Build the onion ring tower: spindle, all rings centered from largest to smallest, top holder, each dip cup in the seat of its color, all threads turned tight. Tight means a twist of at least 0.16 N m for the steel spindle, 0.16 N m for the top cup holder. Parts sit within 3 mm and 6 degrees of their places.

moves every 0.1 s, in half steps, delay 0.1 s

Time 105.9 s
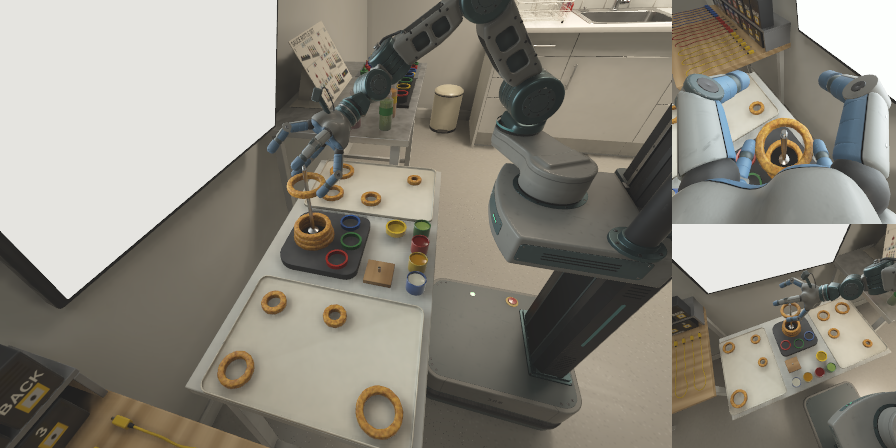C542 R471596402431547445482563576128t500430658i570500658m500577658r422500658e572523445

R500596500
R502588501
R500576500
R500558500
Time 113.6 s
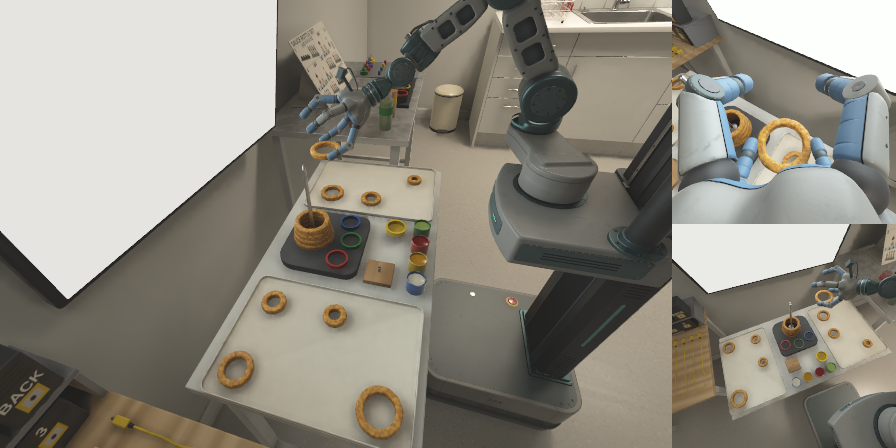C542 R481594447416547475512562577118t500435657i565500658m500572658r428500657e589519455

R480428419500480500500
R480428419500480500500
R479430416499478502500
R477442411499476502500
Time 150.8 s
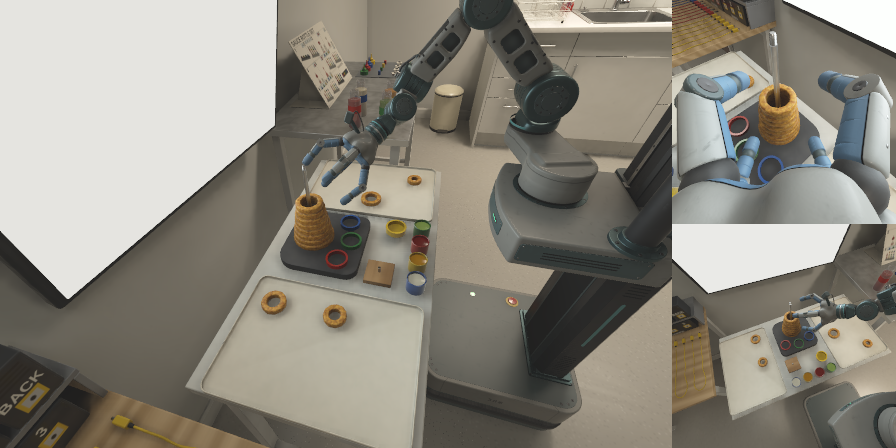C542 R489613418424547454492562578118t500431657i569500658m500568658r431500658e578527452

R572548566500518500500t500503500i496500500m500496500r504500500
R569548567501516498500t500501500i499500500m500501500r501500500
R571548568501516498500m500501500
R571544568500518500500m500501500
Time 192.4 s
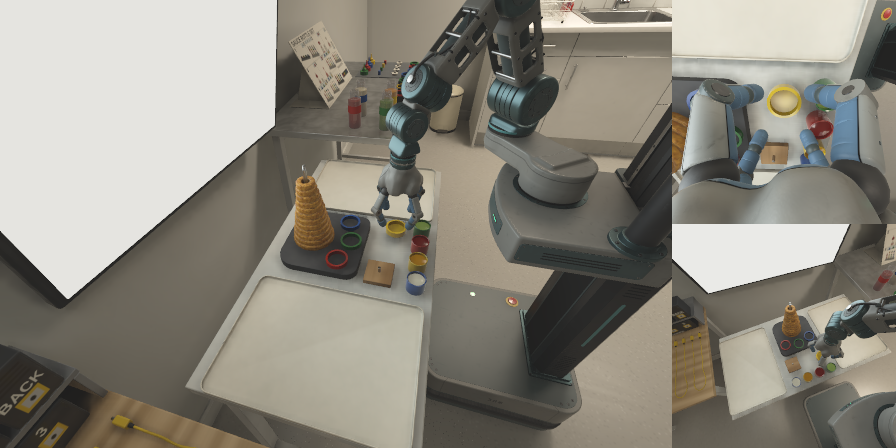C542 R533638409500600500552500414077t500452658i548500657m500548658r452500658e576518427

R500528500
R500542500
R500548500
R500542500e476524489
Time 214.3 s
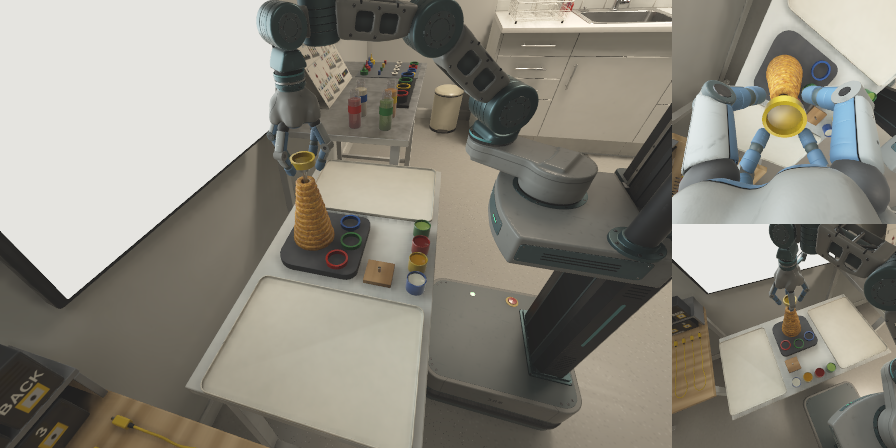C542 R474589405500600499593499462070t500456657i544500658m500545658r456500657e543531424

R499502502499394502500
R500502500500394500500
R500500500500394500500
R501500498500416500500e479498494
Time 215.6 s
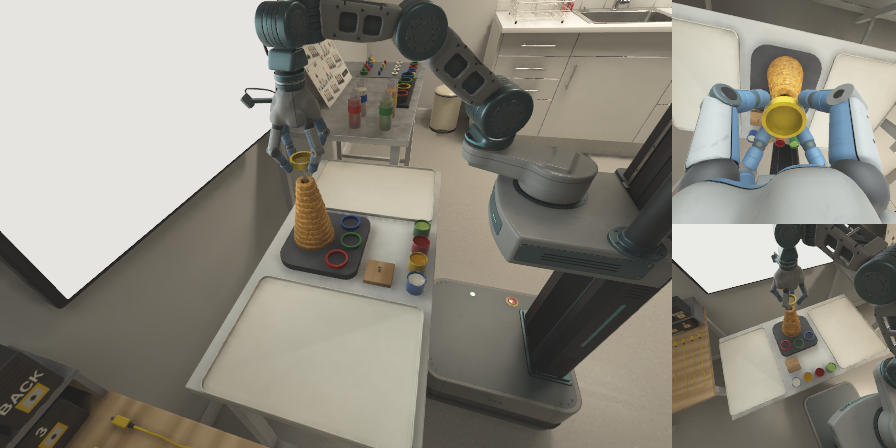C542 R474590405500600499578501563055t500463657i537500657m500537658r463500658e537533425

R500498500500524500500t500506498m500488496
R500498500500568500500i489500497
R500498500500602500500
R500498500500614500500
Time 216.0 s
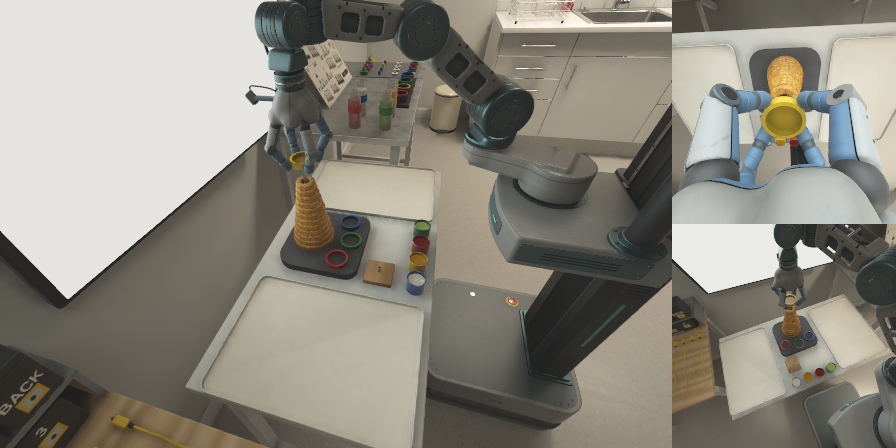C542 R474590405500600499593500536053t500464657i536500657m500536657r464500657e537533425

R501500498501614498500
R500498500501612498500
R500498500500612500500
R500500500500612500500
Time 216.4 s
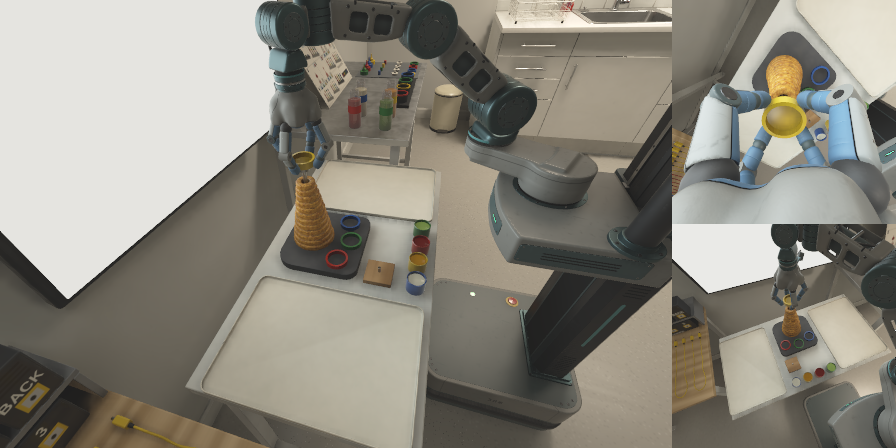C542 R474590405500600499589499455053t500464657i536500657m500536657r464500657e541532425

R501498498501612498500
R501498498501612498500
R501498498501612498500e515474482
R500498500500612500500
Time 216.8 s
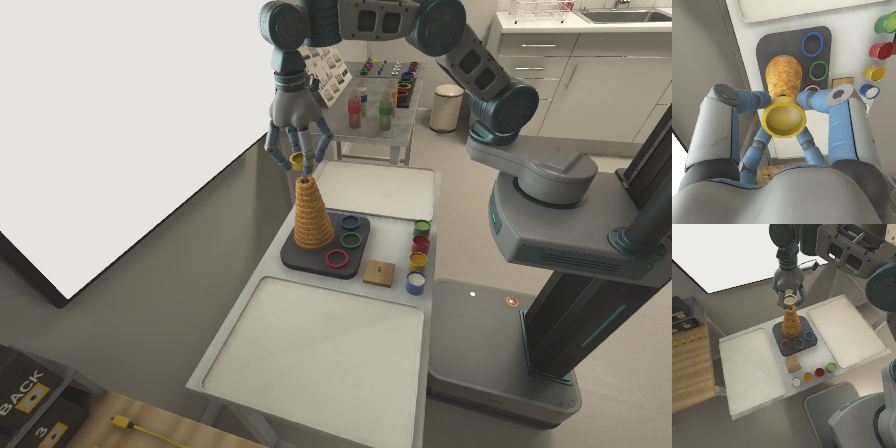C542 R474590405500600499528499404053t500464657i536500657m500536657r464500657e544531423

R498500499501614498500
R500498500501612498500
R500500500499612497500
R500500500498612499500
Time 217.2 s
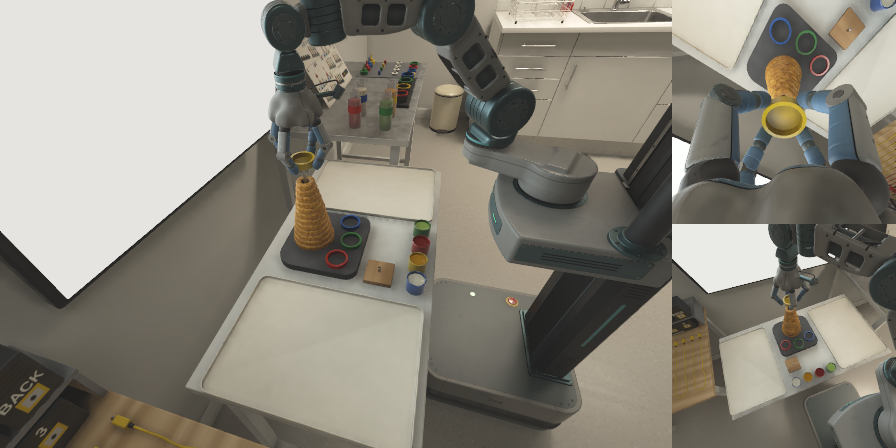C542 R474590405500600499448499414053t500464657i536500657m500536657r464500657e545526420

R500500500500614500500
R500500500501614498500
R500500500499612497500
R500498500499612497500
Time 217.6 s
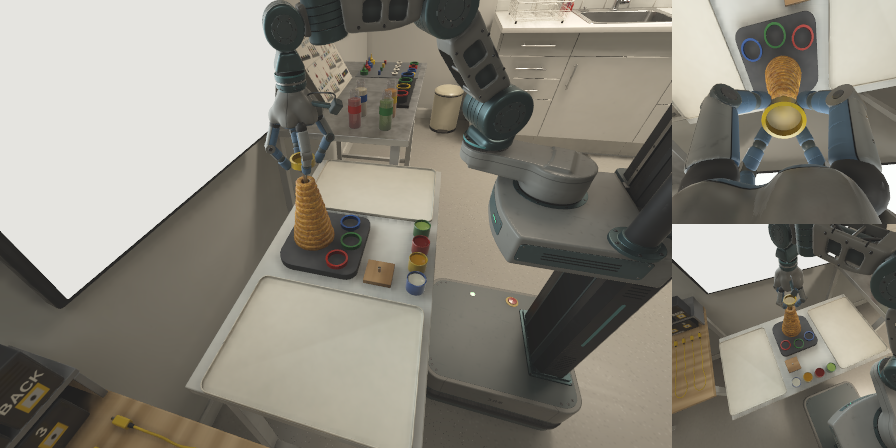C542 R474590405500600499402500480053t500464657i536500657m500536657r464500657e546523418

R500498500501614498500
R501500498500614500500
R500500500500614500500
R500500500498612499500
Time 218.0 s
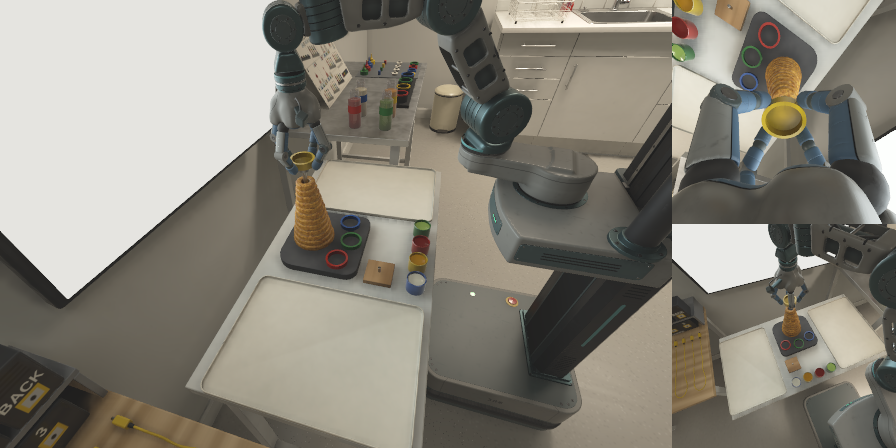C542 R474590405500600499419500559053t500464657i536500657m500536657r464500657e546520416

R500500500499612497500e499498497
R500500500499614497500
R500500500500614500500
R501500498500614500500
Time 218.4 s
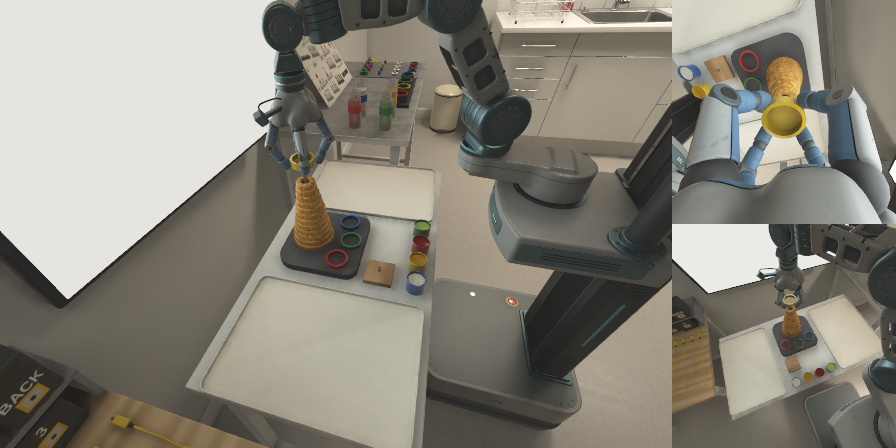C542 R474590405500600499488501599053t500464657i536500657m500536657r464500657e546520415

R500500500501614498500
R500500500499612497500
R500500500500612500500
R500500500500614500500e501496492
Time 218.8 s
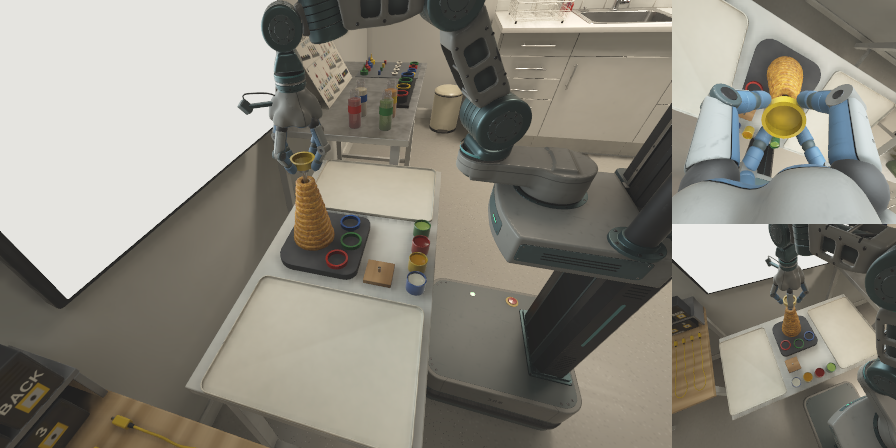C542 R474590405500600499564501577053t500464657i536500657m500536657r464500657e546518412

R501500498501590498500
R500500500501546498500
R501500498500514500500
hold
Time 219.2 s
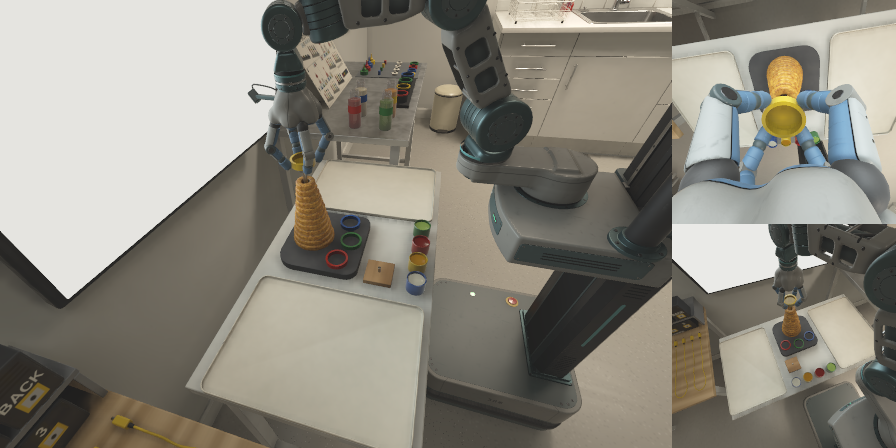C542 R474590405500600499593500536052t500464657i536500657m500536657r464500657e546518410

R500502500
Rt500503499i492500497m500492497r508500497
Rt500501500i497500499m500497499r503500499
Rt500499500i501500500m500501500r499500500
Rt500497500i503500500m500503500r497500500
Rt500495500i505500500m500505500r495500500
Rt500489500i511500500m500511500r489500500
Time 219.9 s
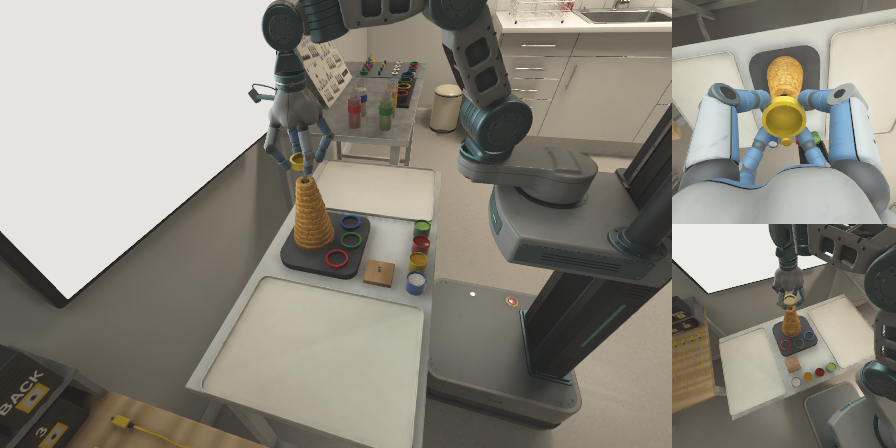C542 R474590405500600499593501536058t500462657i538500657m500538657r462500657e546518410

Rt500492500i509500500m500509500r491500500
Ri505500500m500505500
Rt500499501r498500500
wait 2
R500480500
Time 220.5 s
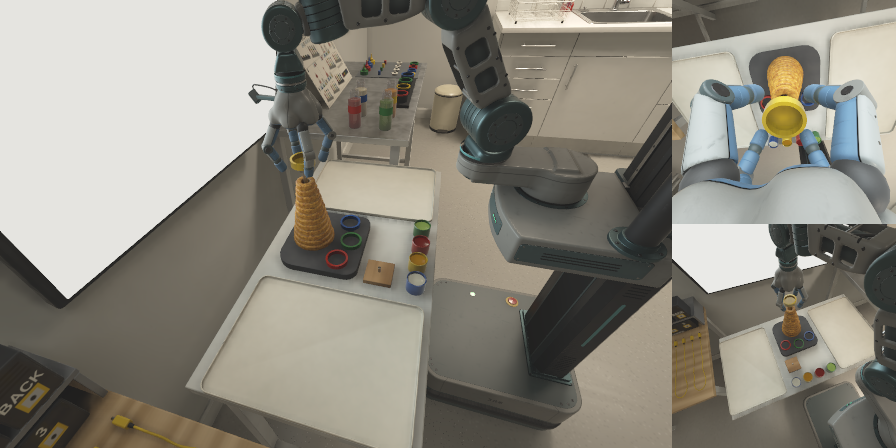C542 R474590405500600499594501535076t500453658i547500658m500547657r453500657e546518410

R503462499
R511454498500494500500
R525460496500488500500r501500500
R541472493502478501500
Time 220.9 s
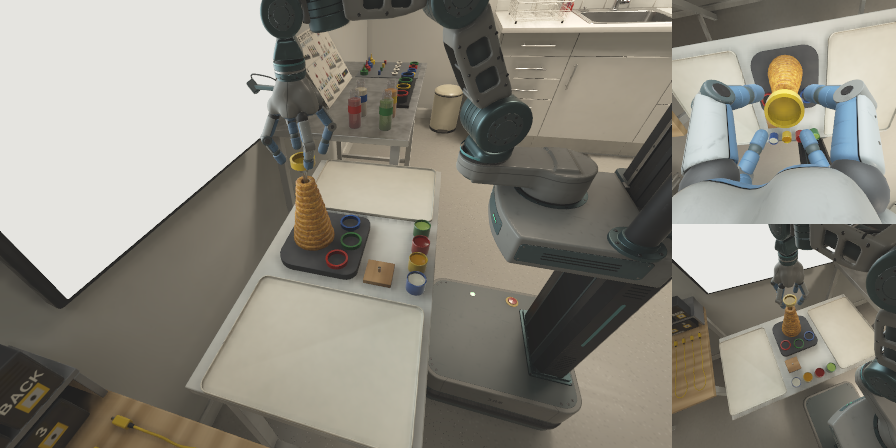C542 R475584405500600499593501537076t500453658i547500658m500547657r453500657e548517410

R555484490503472499500
R564496489501466498500
R566504488500462500500t500501500i499500500m500499500
R567512490500460500500t500505499i494500499m500494499r506500499
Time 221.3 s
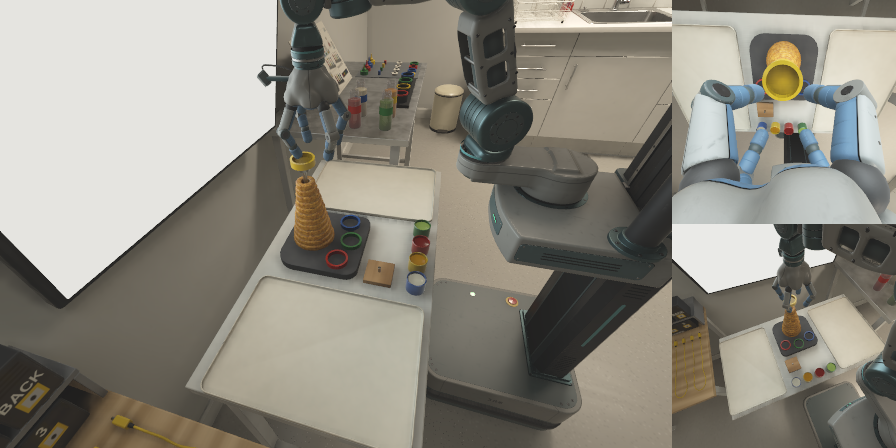C542 R486580403500600500584500554076t500453658i547500658m500547657r453500657e558512410

R565518489501460498500t500501500i499500500m500500501r501500500
R561528490501462498500m500500501
R560536492501462498500t500499500i501500500m500501500r499500500e546494521
R558542491501462498500t500501500m500499500
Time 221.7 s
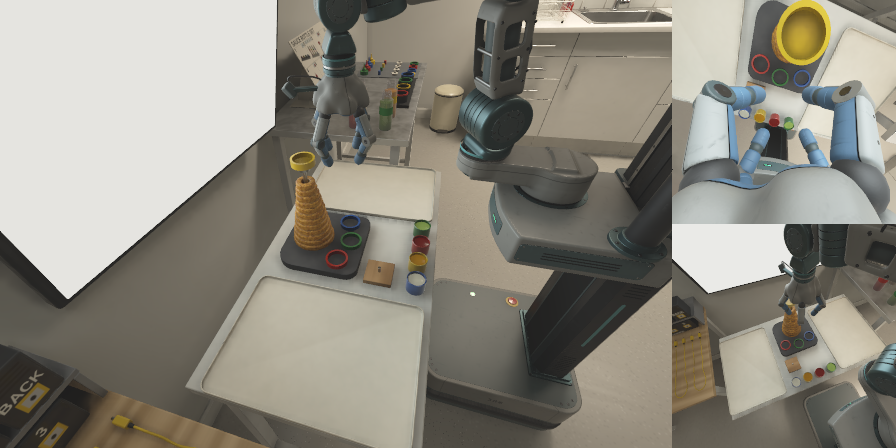C542 R499584401499600500565500576072t500455658i545500657m500546658r455500657e570509413

R556548492500462500500i499500500m500498500r501500500
R555552490498462499500t500504499i494500499m500493499r506500499
R554554492498460499500t500501500i500500501m500499500r500500501
R551556493501460498500i500500501r500500501
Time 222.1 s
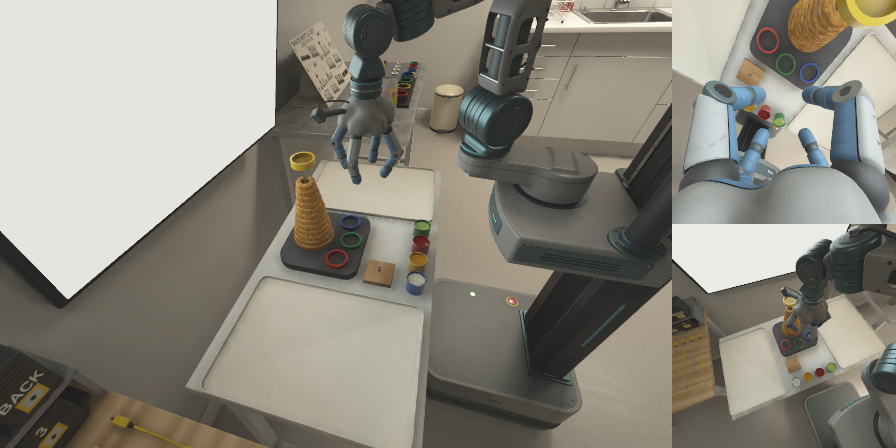C542 R511594399499600500542500591068t500456657i544500657m500543657r457500657e579508416

R550558492501462498500i501500500
R550558490498462499500
R550558492498462499500t500501500i498500500m500498500r502500500
R549558494500462500500i499500500m500499500r501500500
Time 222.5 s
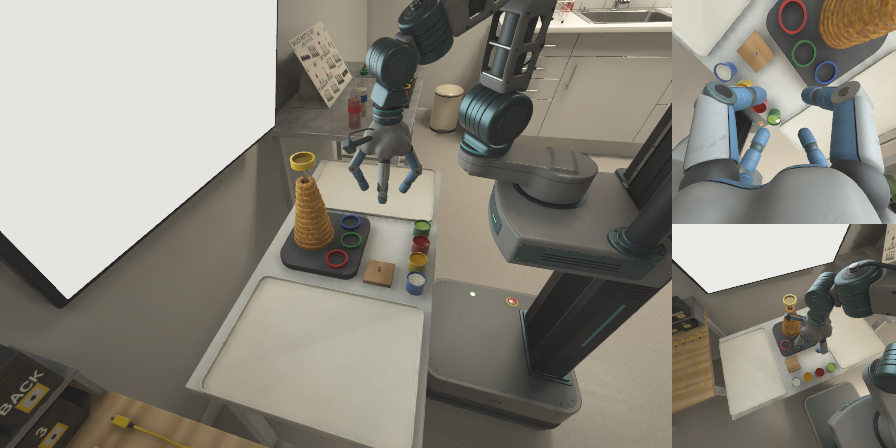C542 R522606397500600500514500599068t500456658i543500657m500543657r456500658e583508419

R548560492500460500500r502500500e496500516
R548560492500460500500t500501500r501500500e489500517
R549560494498462499500i498500500m500498500r502500500e485502512
R547560493498462499500t500501500i499500500m500499500r500500499e484502503
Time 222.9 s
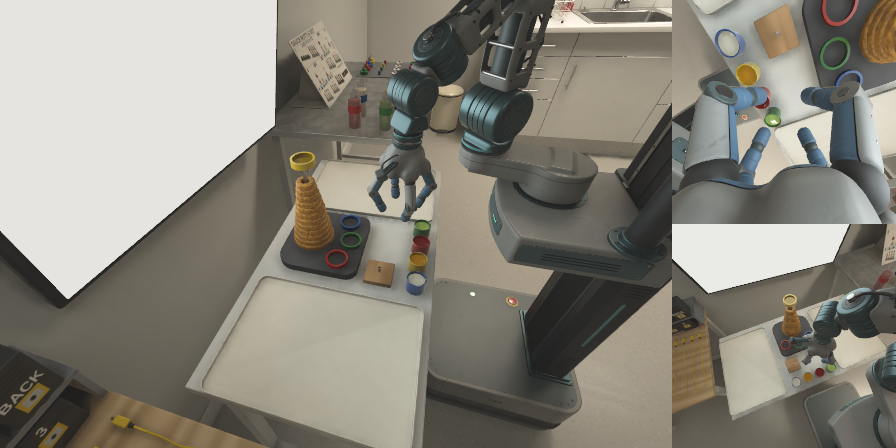C542 R532619395500600501485499599066t500457658i543500657m500542657r458500658e582508421

R547560493498462499500e482504498
R543554494500464500500e482508491
R538548495500468500500t500501500i499500500m500499500r501500500e485510488
R530536494498476499500m500499500r501500501
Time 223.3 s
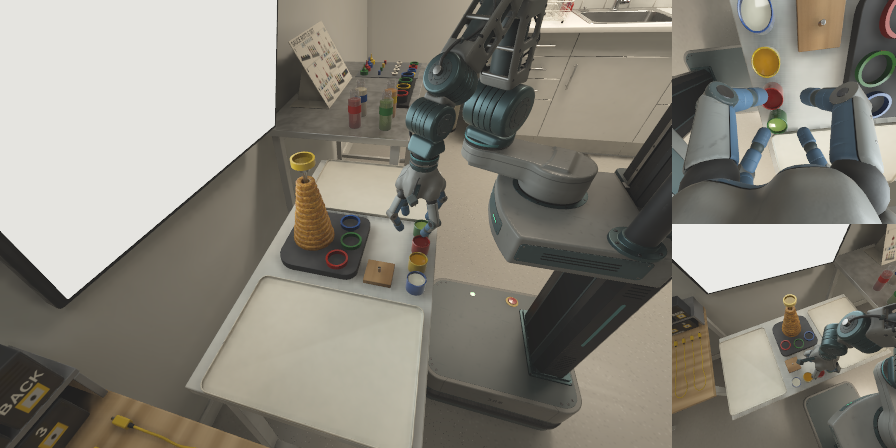C542 R542631394500600501459499591064t500458657i542500657m500541657r458500657e578510420

R520524497498486499500m500499500
R509512499m500501500
R503504499500498500500m500501500
R500500500
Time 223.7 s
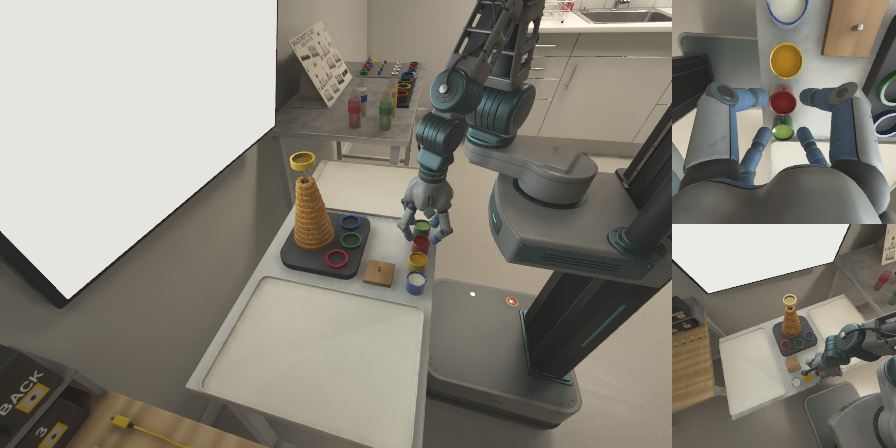C542 R546637393500600500448500585063t500459657i541500657m500541657r459500658e576511417

hold
hold
R500514500e491508495
R500530500e481516487
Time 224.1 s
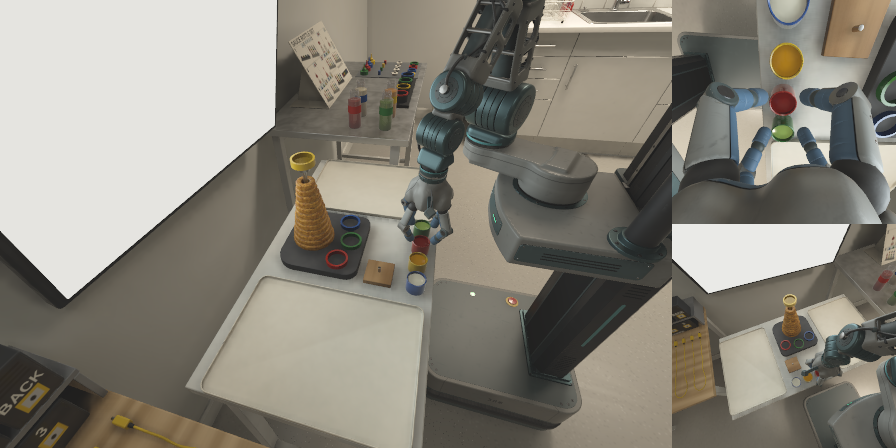C542 R546637393500600500447500585063t500459657i541500657m500541657r459500658e576511417

R500544500e474522482
R501548498e470526477
R501542498e476522479
R500530500
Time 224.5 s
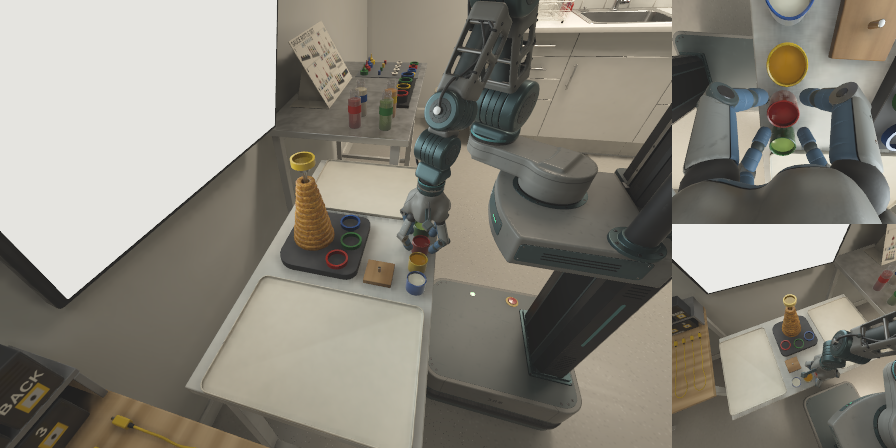C542 R547647393501600501448500585063t500459657i541500657m500541657r459500658e570516413

R500516500
hold
R500500500
Rt500506500i494500500m500494500r507500500
Rt500512500i488500500m500488500r513500500
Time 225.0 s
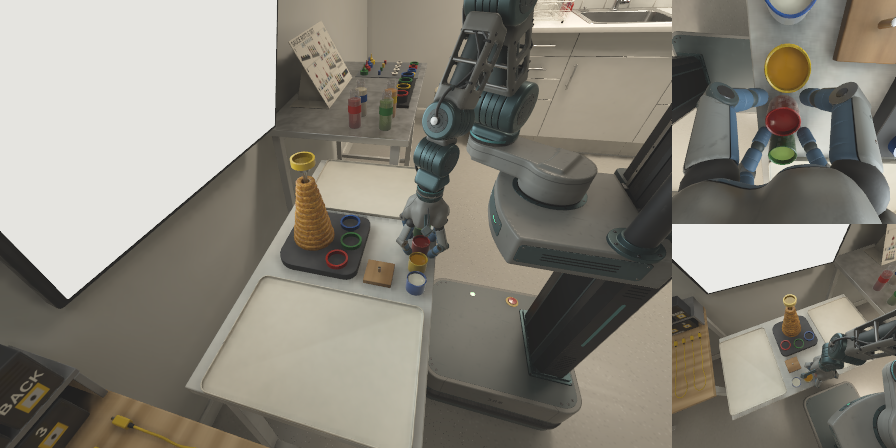C542 R547650393500600500448500585063t500459657i541500657m500541657r459500658e568518411

Rt500512500i488500500m500488500r513500500
Rt500512500i488500500m500488500r512500500
Rt500501500i499500500m500498500r503500499
Rt500504498i493500497m500494497r508500496
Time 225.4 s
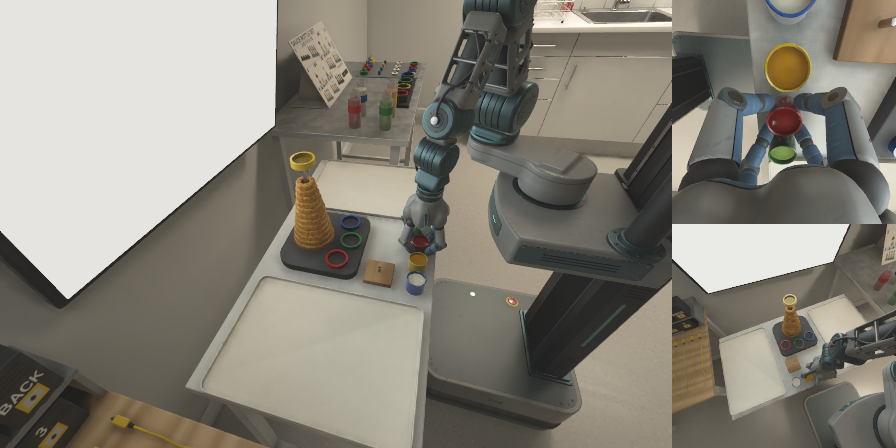C542 R547650393500600500448500585042t500470658i531500658m500531658r470500659e568518411

Rt500508496i487500494m500488494r514500493
Rt500510495i484500493m500485493r517500492
Rr516500493
hold
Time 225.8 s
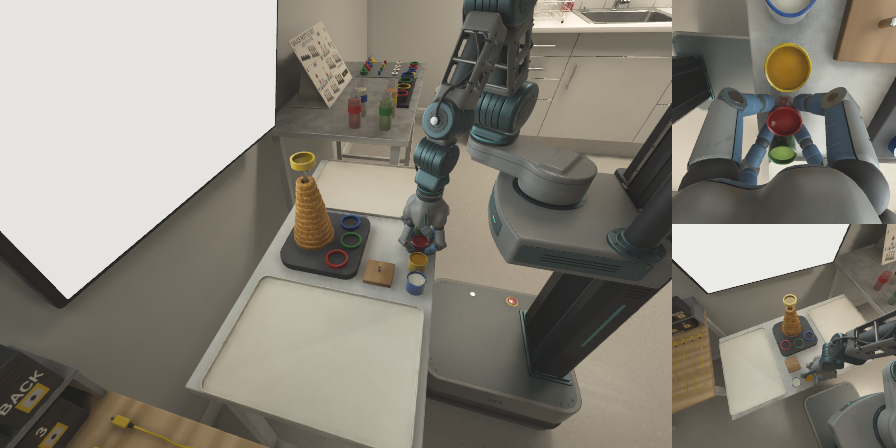C542 R547650393500600500448500585040t500471657i530500658m500530657r471500658e568518411

hold
R500482500
R498464499
R487452500499504502500
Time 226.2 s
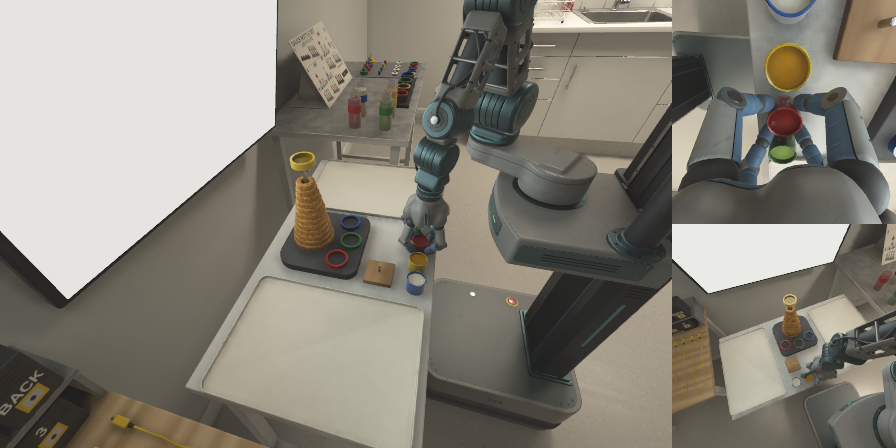C542 R547648393500600500448500585040t500471657i530500657m500530657r471500658e569517412

R471450498499510502500
R445458493500518500500
R423470489501524498500e485514512
R407482488501530498500
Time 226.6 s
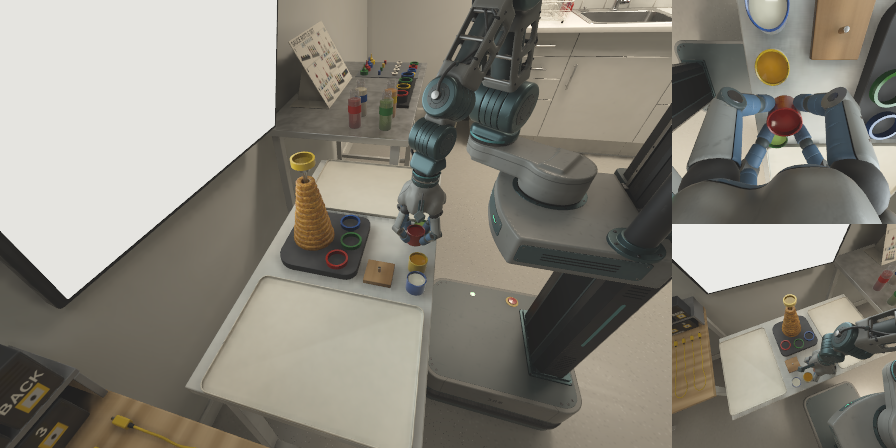C542 R541639392499600500454500589040t500471657i530500657m500530657r471500658e573514417

R403488486500534500500
R397494478499534502500
R396500476499534502500
R400504477499534502500
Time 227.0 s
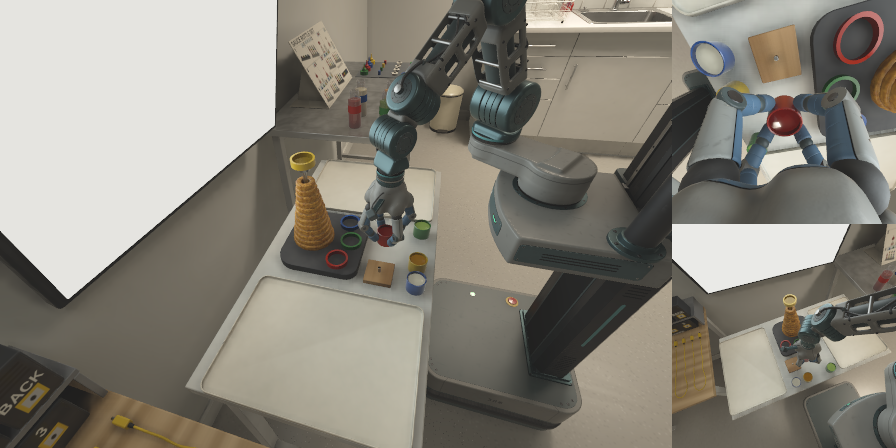C542 R520636389501600500475500597040t500471657i530500657m500530657r471500658e563519415

R401506475499534502500
R409506476499530502500
R422506481499526502500
R441504485501520503500
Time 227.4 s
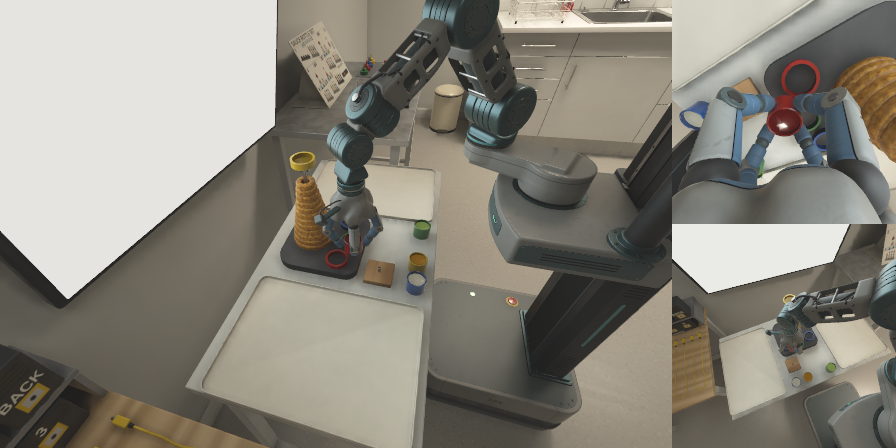C542 R500637384501600500499500600040t500471657i530500657m500530657r471500658e549526409

R461502490501514503500
R480500495
hold
hold
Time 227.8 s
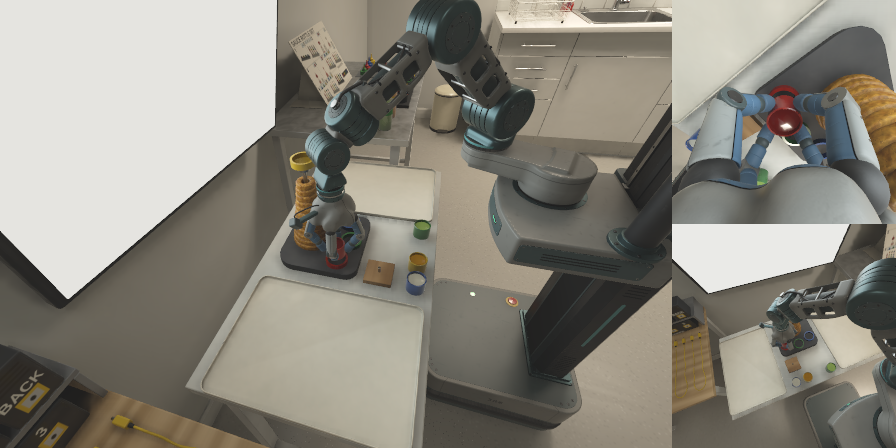C542 R490638382500600500510500599040t500471657i530500657m500530657r471500658e543530406

hold
R502510501
R503518499
R503522499e494516500
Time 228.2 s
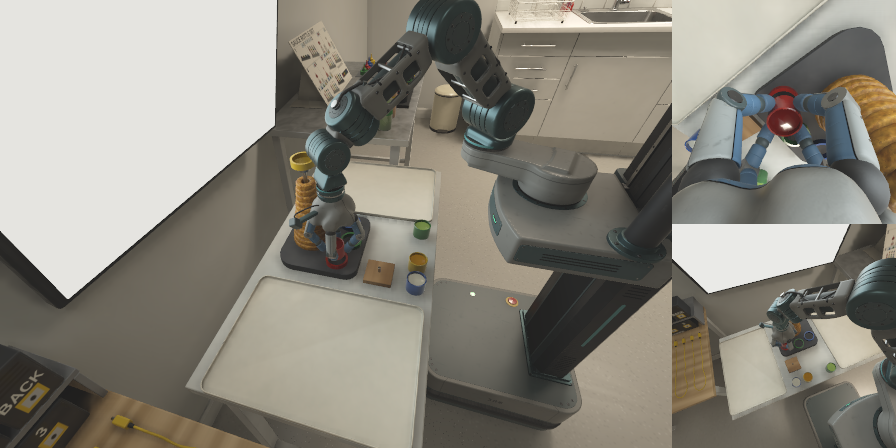C542 R491638382500600500510500600040t500471657i530500657m500530657r471500658e543530406

R501520498
R501520503
R500516500
R500510500
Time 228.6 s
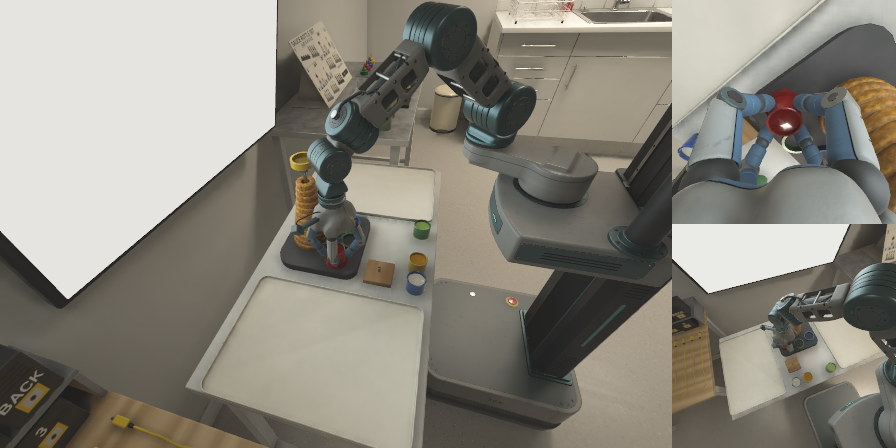C542 R491643382500600500510500599040t500471657i530500657m500530657r471500658e542533406

R500502500
hold
hold
Rt500504499i492500497m500493498r508500497
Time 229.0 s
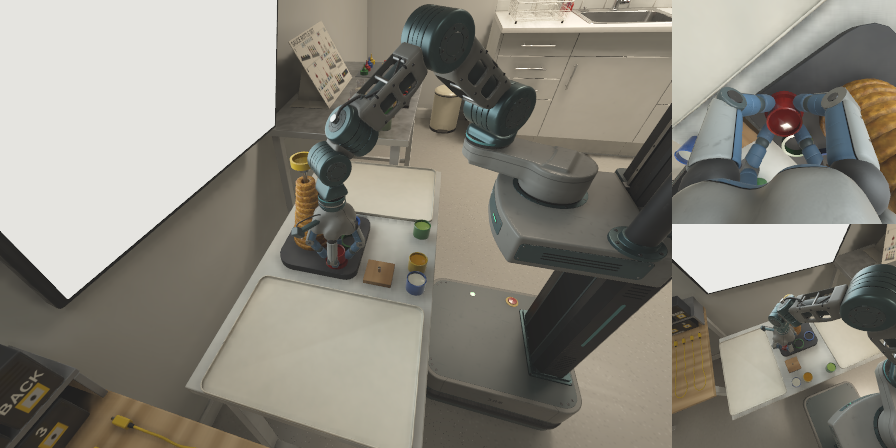C542 R491644382499600500510500600040t500471657i530500657m500530657r471500657e542533406

Rt500499500i501500500m500499500r501500500
Rt500498500i502500500m500502500r498500500
Rt500496500i504500500m500504500r496500500
Rt500491500i509500500m500510500r489500500
hold
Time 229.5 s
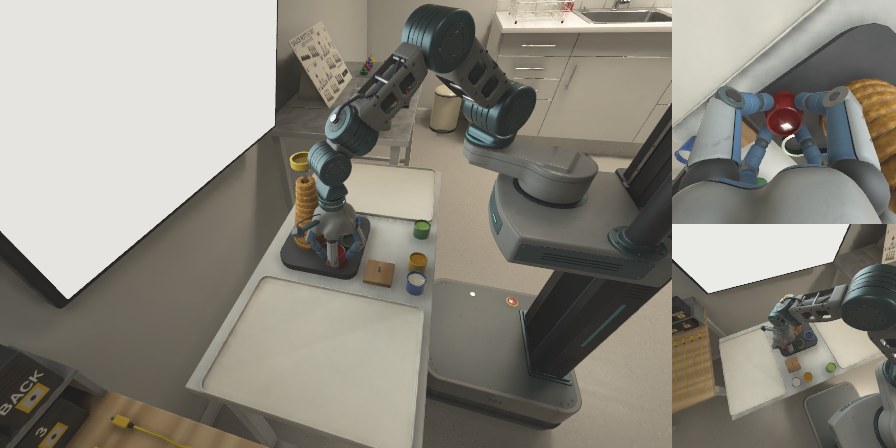C542 R491644382499600500510500600046t500468657i533500658m500533657r468500658e542533406

Rm500505500r494500500
hold
hold
hold
R500484500
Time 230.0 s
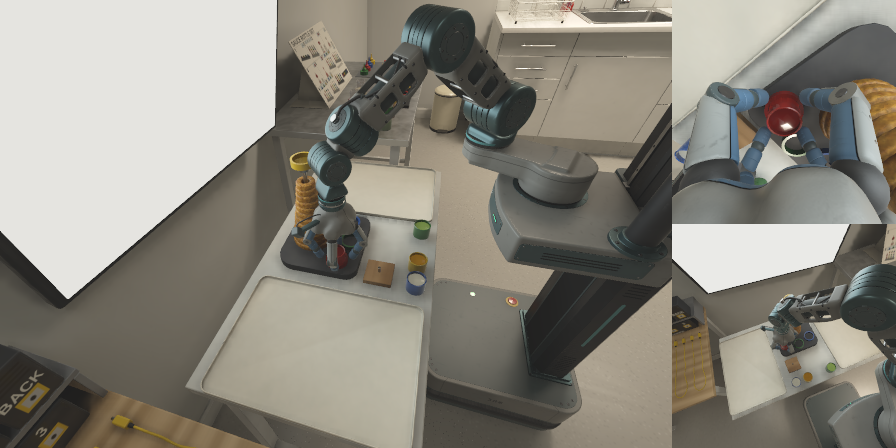C542 R491644382499600500510500600061t500460657i541500658m500540658r460500658e542533406

R502468501
R509456503
R520454509
R540464519501502498500
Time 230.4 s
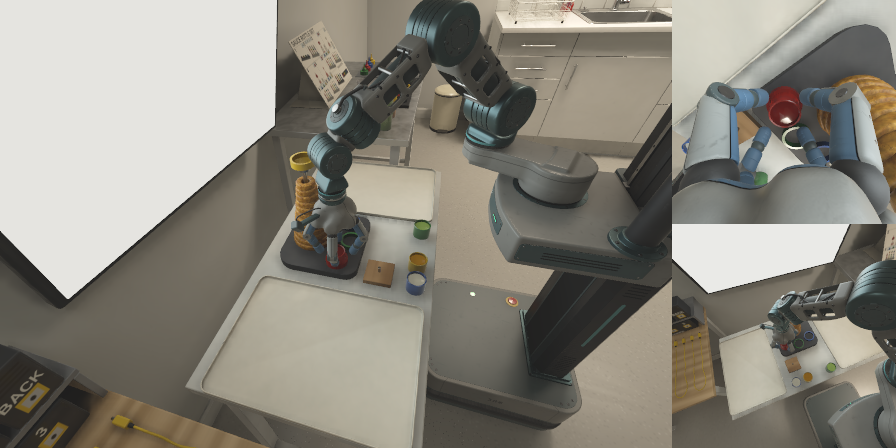C542 R492639382499600500510500600061t500460657i541500658m500540658r460500658e544530407

R561476530501504498500
R578484538498506499500
R589486542498506499500
R595494544501506498500
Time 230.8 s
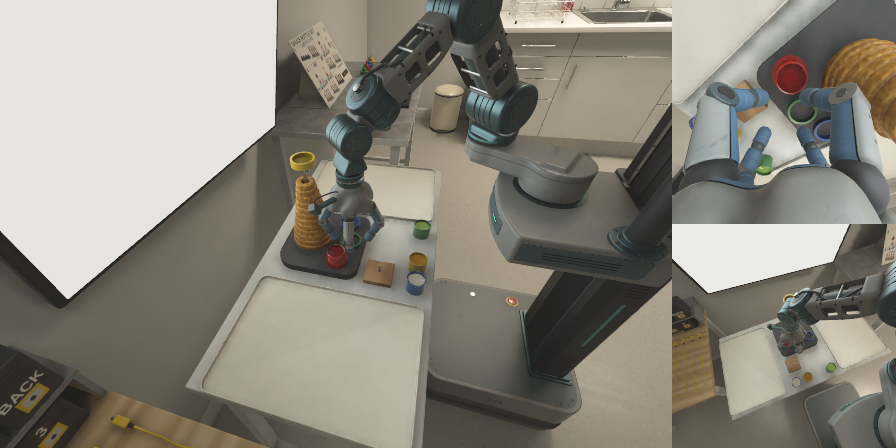C542 R503633387499600500512500599061t500460657i541500658m500540658r460500658e554523413

R595500543501506498500
R594510540501506498500
R594516540501506498500
R594518540501506498500
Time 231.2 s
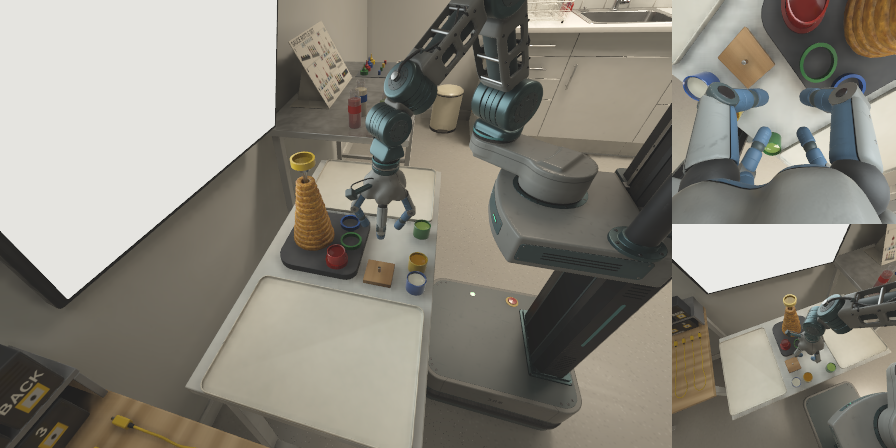C542 R523633396499600500517500599061t500460657i541500658m500540658r460500658e568516420

R592516539501506498500e557486531
R586512539501506498500e559494530
R575510533e556498527
R555506524498502499500e544500520
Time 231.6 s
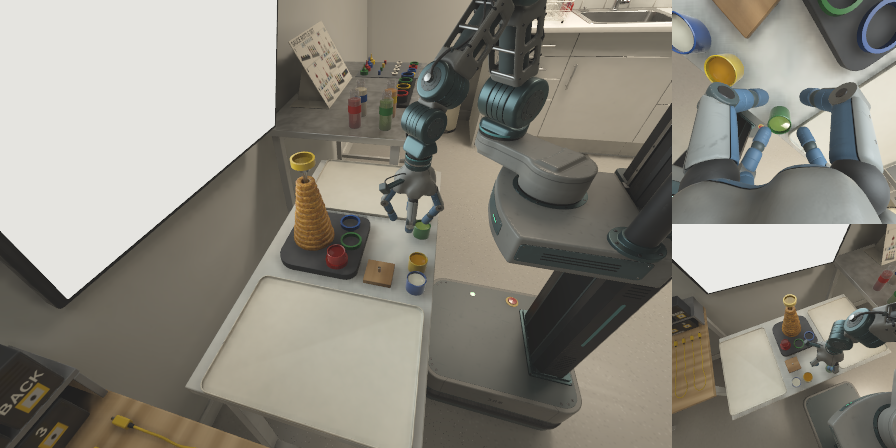C542 R542636405499600500521500598061t500460657i541500658m500540658r460500658e580513426

R535504515498502499500e529500513
R516502508e514500507
Re504502501
R500500500
